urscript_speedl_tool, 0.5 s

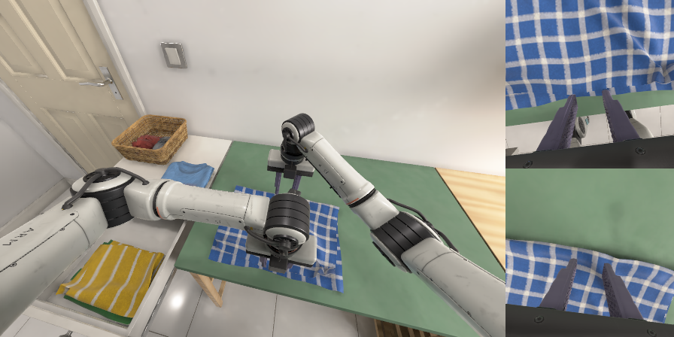R 111 504 393, 1 100 6, 98 0 -21, 42. L 56 503 161, 2 100 8, 98 0 -21, 41. Base. Head 0 45. Camera 1341, 0 71 71, 100 0 0

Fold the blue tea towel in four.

speedl(in_tool([0.003, 0.001, 0.026, 0.00, -0.02, 0.00]), a=5) # right
rq_move(172) # right
speedl(in_tool([0.004, 0.000, 0.026, -0.01, 0.04, 0.00]), a=5) # left
rq_move(173) # left
set_base([0.000, 0.000, -0.002])
set_head([0.00, 0.00])
